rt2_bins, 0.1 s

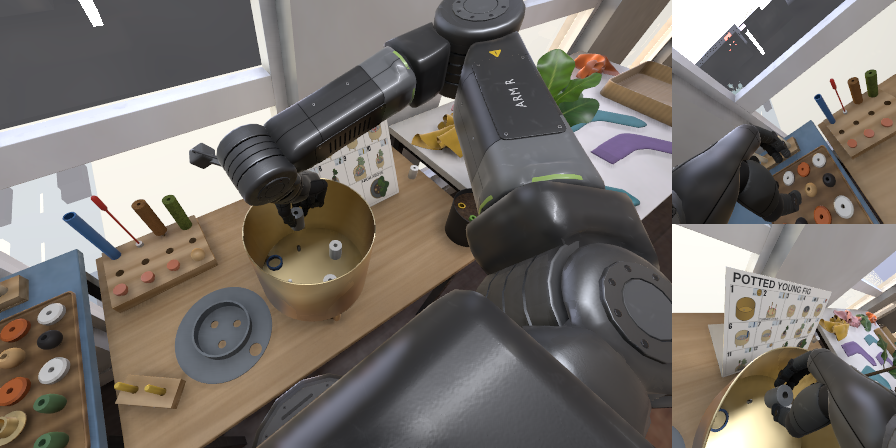R 379 -184 253, -5 6 -100, 56 -83 -8, 18, tips 14 31 123, 25 64 125, 6 65 125, -10 43 56, -22 42 51. L 490 323 321, -1 0 -100, -100 1 1, 46, tips 15 -17 124, 24 -77 126, 7 -77 126, -10 -40 66, -22 -39 59. Base. Head -36 52. Camera 66 -42 675, 48 -37 -80, -59 -81 2

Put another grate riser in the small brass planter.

0 129 128 115 128 128 128 245 129 128 129 127 127 128 128 128 128 128 128 128 128 128 128 128 128 128 128 128 128 135 128 128 128 128 128 128 128 128 128 128 128 128 128 128 128 128 128 128 128 128
